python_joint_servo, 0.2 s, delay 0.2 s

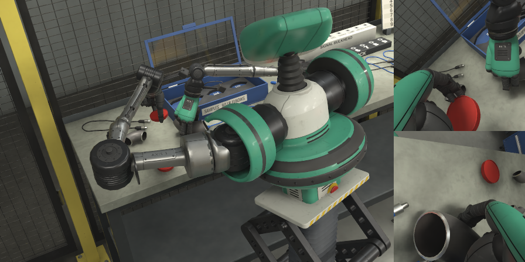R joints 77 22 -70 82 81 -80 -63, 531 0 38, 30 -18 -94, -37 88 -29, 52, tips 15 15 124, 24 81 125, 6 83 125, -10 43 56, -22 41 52. L joints 104 67 -80 124 79 -69 37, 474 159 202, 2 -3 -100, -91 41 -3, 52, tips 14 -13 124, 23 -80 125, 6 -81 125, -10 -43 56, -22 -42 51. Torso joints 237. Base. Camera -673 829 977, 68 -48 -55, -63 -77 -11
right.servo_j([1.347, 0.375, -1.222, 1.427, 1.420, -1.388, -1.106])
right.gripper.move(0.052)
right.move_thumb(0.015, 0.015, 0.124)
right.move_index(0.024, 0.081, 0.125)
right.move_middle(0.006, 0.083, 0.125)
right.move_ring(-0.010, 0.043, 0.056)
right.move_little(-0.022, 0.041, 0.052)
left.servo_j([1.809, 1.167, -1.397, 2.167, 1.383, -1.205, 0.637])
left.gripper.move(0.052)
left.move_thumb(0.014, -0.013, 0.124)
left.move_index(0.023, -0.080, 0.125)
left.move_middle(0.006, -0.081, 0.125)
left.move_ring(-0.010, -0.043, 0.056)
left.move_little(-0.022, -0.042, 0.051)
torso.move(0.237)
base.move(0.000, 0.000, 0.000)

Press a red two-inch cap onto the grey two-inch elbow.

right.servo_j([1.403, 0.449, -1.132, 1.539, 1.458, -1.456, -0.911])
right.gripper.move(0.037)
right.move_thumb(0.018, 0.054, 0.112)
right.move_index(0.022, 0.059, 0.121)
right.move_middle(0.006, 0.061, 0.119)
right.move_ring(-0.010, 0.043, 0.055)
right.move_little(-0.021, 0.041, 0.052)
left.servo_j([1.799, 1.070, -1.370, 2.148, 1.303, -1.106, 0.851])
left.gripper.move(0.037)
left.move_thumb(0.017, -0.047, 0.115)
left.move_index(0.021, -0.063, 0.122)
left.move_middle(0.006, -0.065, 0.122)
left.move_ring(-0.011, -0.042, 0.056)
torso.move(0.238)
